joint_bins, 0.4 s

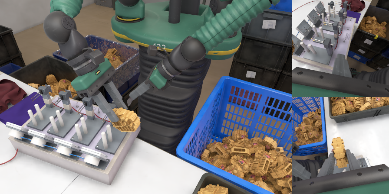R joints -3 44 9 80 28 55 -91, 568 16 252, -2 49 -87, 100 -7 -6, 34. L joints 46 53 59 133 2 2 -91, 416 -10 195, 18 -67 -72, -98 -15 -11, 0. Torso joints 679. Camera 962 275 685, -71 -31 -63, -40 92 -1

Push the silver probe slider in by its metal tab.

123 124 127 127 109 128 89 57 93 140 115 116 131 110 134 2 128
